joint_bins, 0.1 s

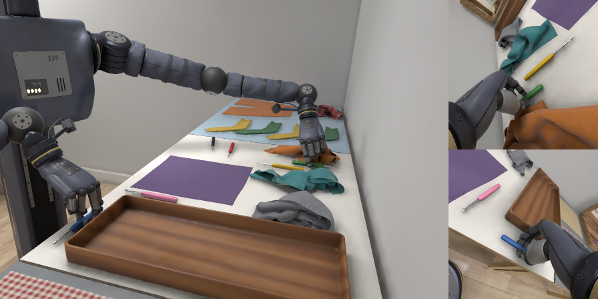R joints 44 40 -67 134 28 -84 54, 405 -69 15, 0 1 -100, 90 43 0, 8, tips 15 35 124, 23 58 125, 6 58 125, -10 40 60, -21 40 55. L joints 61 55 -45 31 102 -77 -102, 593 576 16, 22 11 -97, -47 88 0, 0, tips 15 -36 124, 16 -58 126, 6 -44 68, -9 -40 60, -21 -39 55. Torso joints 582. Base. Camera 1024 -340 401, -61 71 -34, 75 66 4

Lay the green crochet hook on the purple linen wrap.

128 128 129 130 129 127 128 0 128 128 128 128 128 128 128 128 128 128 129 127 128 128 128 127 130 128 132 128 128 130 0 128 128 128 128 128 128 128 128 127 128 128 127 128 128 128 128 128 128 128
